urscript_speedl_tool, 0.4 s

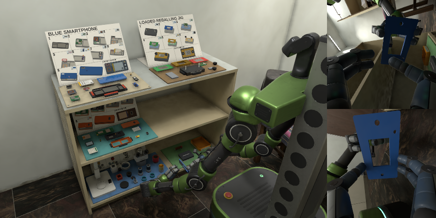R 151 1127 1140, -79 33 -51, 7 88 46, 61, tips 0 -39 145, 12 39 147, -12 39 147. L 86 1100 1126, 79 -34 51, 8 89 46, 25, tips 0 22 129, 12 -21 130, -12 -21 131. Base. Camera 1365, 0 52 86, 100 0 0

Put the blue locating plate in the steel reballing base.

speedl(in_tool([0.007, -0.015, -0.007, 0.00, 0.00, 0.00]), a=5) # right
rq_move(162) # right
set_thumb([0.000, 0.000, 0.000]) # right
set_index([0.000, 0.000, 0.000]) # right
set_middle([0.000, 0.000, 0.000]) # right
speedl(in_tool([-0.005, -0.018, 0.006, 0.00, 0.00, 0.00]), a=5) # left
rq_move(203) # left
set_thumb([0.000, 0.000, 0.000]) # left
set_index([0.000, 0.000, 0.000]) # left
set_middle([0.000, 0.000, 0.000]) # left
set_base([0.000, 0.000, 0.000])
